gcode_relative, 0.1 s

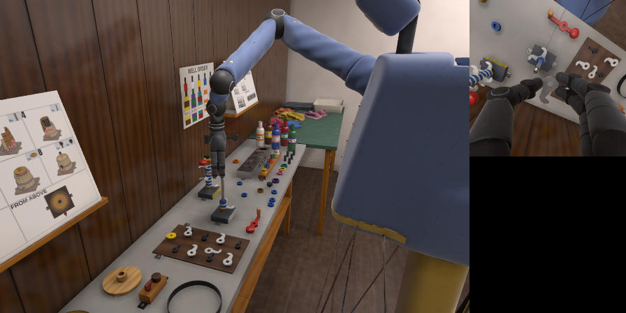R 647 42 235, 0 0 -100, -57 82 0, 22, tips 0 -21 176, 15 24 178, -15 24 178. Base. Camera 11 971 736, 48 -80 -36, -86 -51 -1

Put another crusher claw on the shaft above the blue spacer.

G91 G1 X0.6 Y-1.2 Z-0.8 A0.0 B0.0 C0.0 S7.0
